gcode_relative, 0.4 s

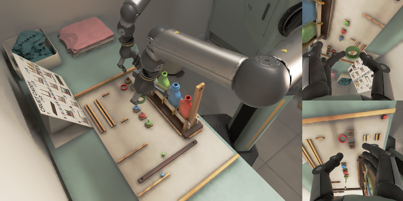R 629 -96 153, 1 1 -100, -86 -50 -1, 49, tips 0 -34 145, 23 32 147, 0 33 146, -23 33 146. L 583 192 270, 21 -14 -97, 61 79 2, 33, tips 0 26 145, 23 -80 145, 0 -25 147, -23 -79 144. Base. Camera 569 719 949, -3 -60 -80, -100 7 -1

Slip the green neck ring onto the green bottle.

T1 G91 G1 X0.0 Y0.0 Z0.0 A0.0 B0.0 C0.0 S49.6
T2 G91 G1 X-52.7 Y-60.5 Z66.0 A0.1 B-0.2 C3.6 S18.8
T2 M100 (index) 0.0 1.0 -0.4
